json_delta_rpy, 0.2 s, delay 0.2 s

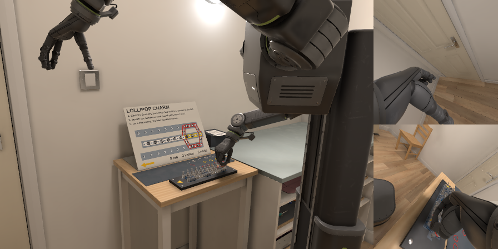R 152 -366 40, 0 0 -100, 77 64 0, 0, tips 14 36 91, 16 45 92, 5 37 57, -8 35 51, -18 34 46. L 569 72 460, 0 0 -100, -100 0 0, 81, tips 13 10 103, 18 -89 104, 3 -89 105, -11 -90 102, -24 -88 86. Base. Camera 238 682 466, 7 -97 -23, -100 -8 1

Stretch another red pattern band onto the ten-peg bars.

{"right": {"position": {"x": 3.2, "y": -4.6, "z": 2.7}, "rotation": {"roll": 0.0, "pitch": 0.1, "yaw": -2.0}, "thumb": {"thumb_x": 0.0, "thumb_y": 1.5, "thumb_z": -0.5}, "index": {"index_x": 0.0, "index_y": -1.0, "index_z": -0.5}, "middle": {"middle_x": 0.0, "middle_y": 0.0, "middle_z": -0.9}, "ring": {"ring_x": 0.1, "ring_y": 0.0, "ring_z": -1.3}, "little": {"little_x": -0.7, "little_y": 0.5, "little_z": -0.9}}, "left": {"position": {"x": -0.3, "y": -0.3, "z": 0.1}}}
